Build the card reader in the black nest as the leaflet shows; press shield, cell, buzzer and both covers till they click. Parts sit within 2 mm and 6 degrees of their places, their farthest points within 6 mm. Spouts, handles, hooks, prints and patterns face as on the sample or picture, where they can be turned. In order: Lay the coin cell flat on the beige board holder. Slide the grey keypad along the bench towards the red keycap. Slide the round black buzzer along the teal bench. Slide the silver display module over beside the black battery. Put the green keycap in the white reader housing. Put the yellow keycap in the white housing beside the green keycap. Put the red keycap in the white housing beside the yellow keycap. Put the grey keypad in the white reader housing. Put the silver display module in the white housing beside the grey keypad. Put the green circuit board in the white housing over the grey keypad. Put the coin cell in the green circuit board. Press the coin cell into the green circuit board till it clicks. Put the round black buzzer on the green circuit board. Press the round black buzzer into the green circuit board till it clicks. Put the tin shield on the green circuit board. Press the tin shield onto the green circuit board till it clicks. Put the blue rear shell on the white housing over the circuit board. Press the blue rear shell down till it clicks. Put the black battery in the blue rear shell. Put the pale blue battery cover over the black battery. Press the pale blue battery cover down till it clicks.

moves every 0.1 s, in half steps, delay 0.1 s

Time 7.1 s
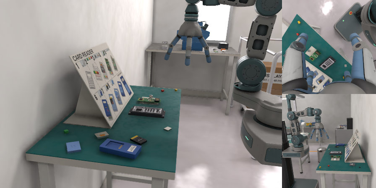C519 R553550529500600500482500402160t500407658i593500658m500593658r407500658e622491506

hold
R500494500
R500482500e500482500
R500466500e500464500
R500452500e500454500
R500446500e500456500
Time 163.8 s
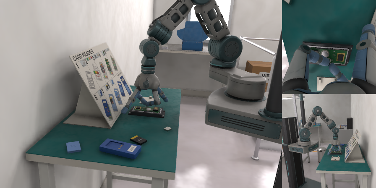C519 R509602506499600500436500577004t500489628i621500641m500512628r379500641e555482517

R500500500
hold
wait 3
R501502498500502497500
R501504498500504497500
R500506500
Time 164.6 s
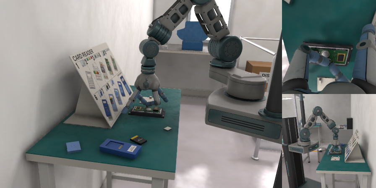C519 R509603506501600500437500577004t500489628i621500641m500512628r379500641e554482517

R500506500
R500506500
hold
R500502500
hold
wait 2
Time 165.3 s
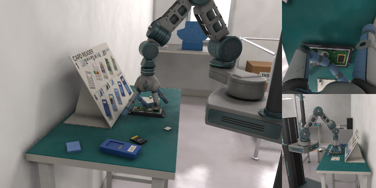C519 R509604506501600500437501578004t500489628i621500641m500512628r379500641e553483517

Rm500499499
Rt500501500m500501500
Rt500498500m500502500
Rt500496500m500504500
Rt500495500
Rt500497500i501500499r499500499
Ri502500498r498500498
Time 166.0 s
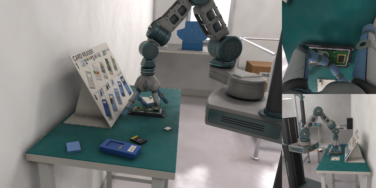C519 R509604506501600500437501578010t500486628i621500641m500515628r379500641e553483517

hold
R500498500i502500498r498500498
R500492500m500500499
R500492500
R500496500
hold
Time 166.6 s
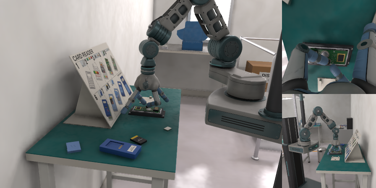C519 R509603506501600500437501578012t500485628i624500638m500516627r376500638e554483517

hold
Rt500505500m500495500
hold
Rt500505500m500495500
Rt500505500m500495500
Rt500505500m500495500
Rm500495500
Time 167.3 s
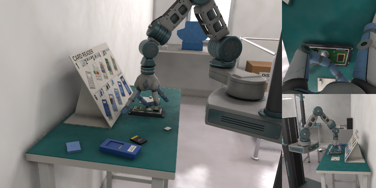C519 R509603506501600500437501578000t500491628i624500638m500510627r376500638e554483517

R502500501t500501499i499500500m500499499r501500501
R505500504502500501500t500501498i498500501m500498498r502500502
R505500504t500502498i497500502m500498498
Ri497500503r502500502
R500504500i499500501
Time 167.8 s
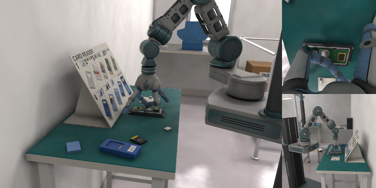C519 R509603507500600500437500578000t500493628i622500640m500508628r377500640e555482517

R500508500i498500502
R500510500t500501499i497500502m500499499r501500501
R500512500m500498499
R500516500t500501500
R499518502
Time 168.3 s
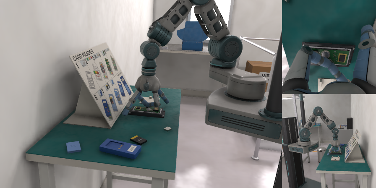C519 R509604507500600500437500578000t500493627i618500643m500508627r379500641e554483517

R499520502500500500500
R499524502
R500528503
R500530503
R500534503
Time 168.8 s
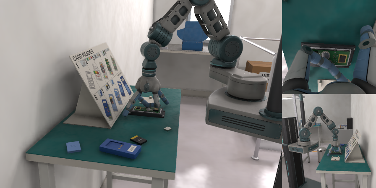C519 R509605507499600500437499578000t500494623i618500643m500508623r379500641e553483516

R500538503
R499500502500500500500
R500500503
hold
R502508501500500497500
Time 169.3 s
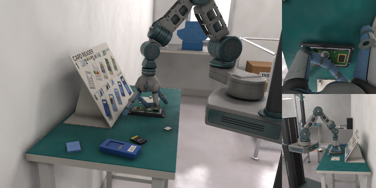C519 R509604507498600500437499578000t500494625i618500643m500508625r379500641e554483517

hold
R502510501
R503506503
R504494501
R504482501
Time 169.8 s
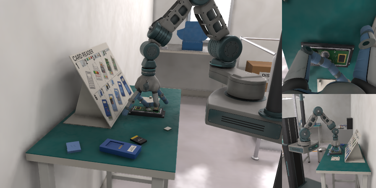C519 R509604507499600500437499578000t500494626i618500643m500508626r379500641e554483517

R502472501
R500470500
R500482500
hold
hold
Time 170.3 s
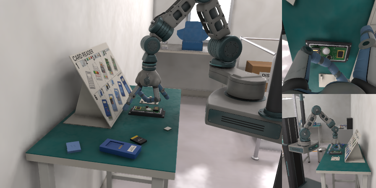C519 R509599507499600500437499578000t500493628i618500643m500509628r379500641e558480518

R498500499
R501490496t500500499i501500500m500499499
R506482487t500495499i503500498m500504499r499500499
R521486460500498500500t500490499i505500496m500509499r497500497
R534496432500494500500t500489500i505500495m500510500
R545506410499488502500
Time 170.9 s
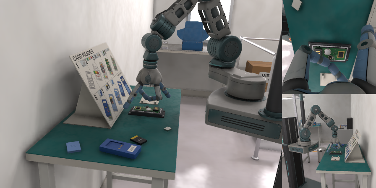C519 R511596503499600500437499578004t500489627i620500641m500512627r378500640e560479516

R552512399496486502500i502500498
R553516395496486502500t500499500
R550518398496486502500
R546520413499488502500
R536522430499492502500
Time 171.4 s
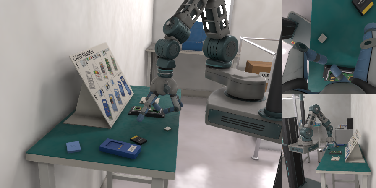C519 R524599477498600498428500570019t500481628i624500638m500519628r376500638e562477505

R522522459
R510520482
R504512495
hold
hold
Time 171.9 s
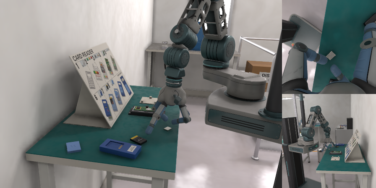C519 R530604467497600498426499567019t500481628i624500638m500519628r376500638e560479497

hold
R499500502
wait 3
R498512499
R500524497498500499500e492518491
R500526497e492520491
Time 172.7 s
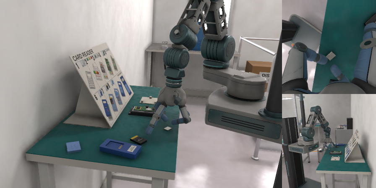C519 R529606467497600497426500567019t500481628i624500638m500519628r376500638e559481496

R502520501e491512492
R500512500
hold
Ri499500501
Ri500500501
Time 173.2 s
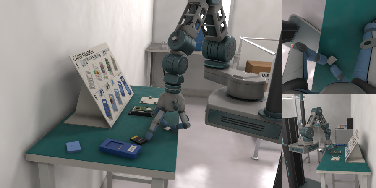C519 R530610466498600497426501567019t500481628i624500638m500519628r376500638e558483495

Rt500505500m500495500
hold
Rt500505500m500495500
Rt500505500m500495500
Rt500501499m500498498
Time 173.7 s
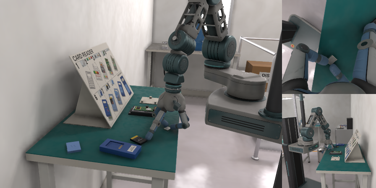C519 R530609467498600497426500567011t500485628i624500638m500515628r376500638e558483495

Ri499500501r501500501
Ri498500502r502500502
hold
Ri498500502r502500502
hold
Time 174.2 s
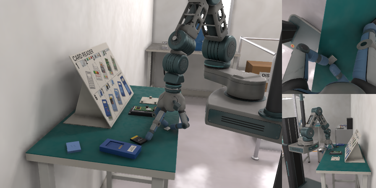C519 R530610467498600497426500567010t500485628i623500639m500515628r378500640e558483495

hold
R499484502
R496468507
R484460525500492500500
R468460547501482498500
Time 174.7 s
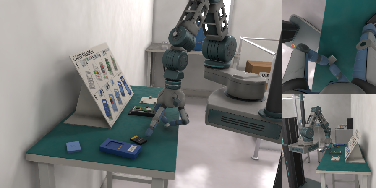C519 R529605468498600497425500567011t500485628i622500640m500515628r379500641e559481497

R451470566504472498500
R442484577505466497500
R444494575505466497500
R449498572504468498500
R444498578504464498500
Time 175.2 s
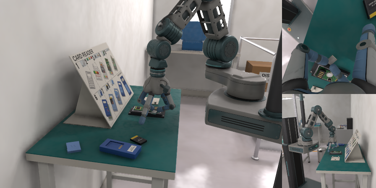C519 R516600486500600499410501544011t500485628i621500640m500515628r379500641e558479507

R436498587506462500500
R441502584506470500500
R453504568503480500500
R469510542
R483516523502498501500
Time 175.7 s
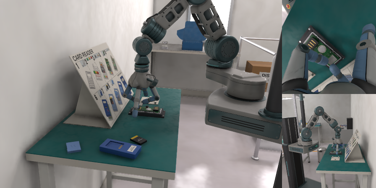C519 R502600506501600502402501520011t500485628i621500641m500515628r379500641e550483515

R494510508
hold
hold
hold
hold
R500502500502498501500
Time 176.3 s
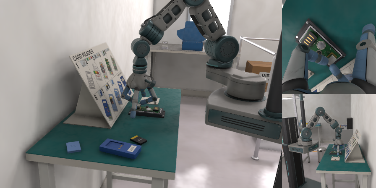C519 R500602508501600503402500520011t500485628i621500641m500515628r379500641e548484516

R500504500504496501500
R498506499506496500500
R500510497
R500510500
hold
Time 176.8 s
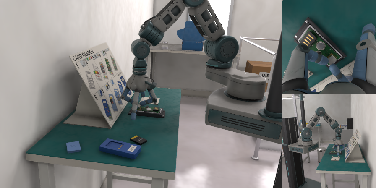C519 R500603507501600505401500517011t500485628i621500641m500515628r379500641e547485514

R502502501i499500501
Rr501500501
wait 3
Rt500498501i502500499m500502501r498500499
Rt500496501i503500497m500504501r497500497
Rt500495500m500505501
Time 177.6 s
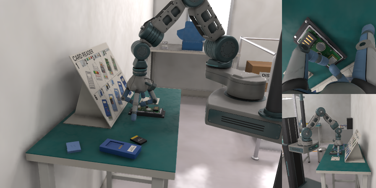C519 R500604508500600505402500517009t500486627i621500641m500514626r379500641e547485514

Rt500497500m500505501
Rm500505502
R500498500i501500499m500502501r499500499
R500494500
R500494500m500499500
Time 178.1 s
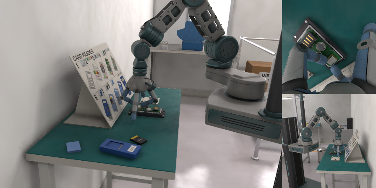C519 R500604508500600505402499517018t500482627i624500638m500519628r376500638e547485514

hold
hold
Rt500505500m500495500
hold
Rt500505500m500495500
Rt500505500m500495500
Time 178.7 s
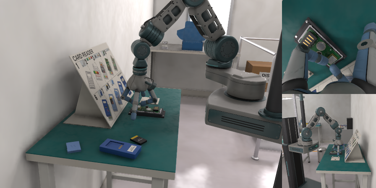C519 R500603508500600505402500517010t500486627i624500638m500515628r376500638e547484514

Rt500505500m500495500
Rt500505500m500495500
Rt500505500m500495500
Rt500501500m500499500
Rt500501499i499500501m500499499r501500501
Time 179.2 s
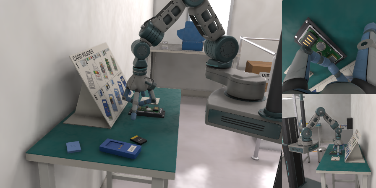C519 R500603508500600505402500517000t500493628i624500638m500509628r376500638e547484514

R498500496t500501499i498500502m500498499r502500502
R497500492501498498500i497500502m500498499r503500502
R495500488i498500502m500498499r502500502
R495500490503500500500i498500502r502500502
Ri497500503r503500503
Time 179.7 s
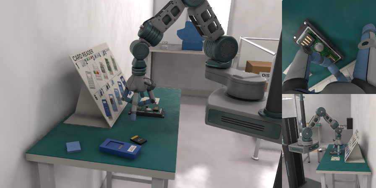C519 R499603506501600507401500517000t500493628i622500640m500509628r379500640e546485513

R501504498i498500502r502500502
R502508501i499500500r500500499
R500512500i501500499r499500499
R500514500
R502516501
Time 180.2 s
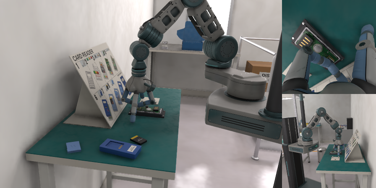C519 R499604506501600507401499517000t500493626i620500642m500508626r380500642e546485512

R502518501r501500501
R502522501r502500502
R502526501
R502528501r500500499
R502532501
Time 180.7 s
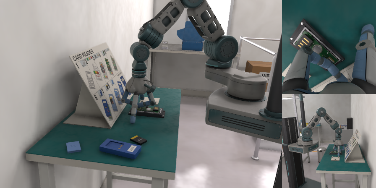C519 R499605505500600507401499517000t500494623i620500641m500508623r381500643e545486512

R502534501
R497502500500500500500
R499500502500500497500
hold
hold
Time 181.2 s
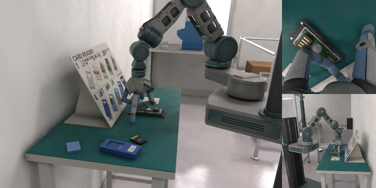C519 R499605505500600506401499517000t500493625i621500641m500508625r380500642e545485512

hold
hold
R504496501501498498500
R504482501
R503472500501500498500
R500468500
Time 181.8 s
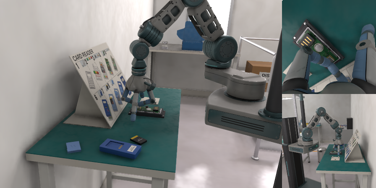C519 R500602506501600507401500516000t500493628i621500641m500509628r380500642e546485512

R500480500
hold
R500500500
hold
R500498500m500499500
R500490497t500489512i501500499m500511512r499500499
